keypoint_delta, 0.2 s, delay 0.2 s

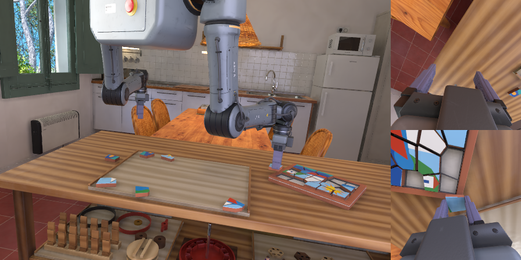R 340 351 1003, 0 100 0, -39 0 -92, 42. L -284 290 1483, 0 100 0, 26 0 -96, 94. Base. Camera 423, 2 23 97, 100 -7 0

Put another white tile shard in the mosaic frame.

R533508498513499487489499513 L500500500 B500500500
